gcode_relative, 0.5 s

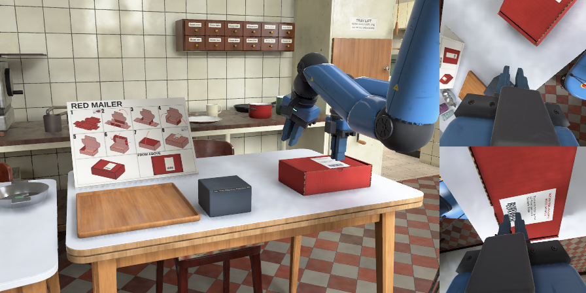R 568 -137 863, 2 -1 -100, 96 -27 3, 13. L 563 82 947, 45 -13 -88, -89 -19 -43, 16. Base. Camera -217 863 1165, 80 -56 -22, -57 -82 0

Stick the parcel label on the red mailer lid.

T1 G91 G1 X-31.6 Y-35.6 Z46.1 A-1.3 B-14.3 C-6.0 S52.8
T2 G91 G1 X-0.2 Y0.1 Z-0.2 A0.0 B0.0 C0.0 S58.2
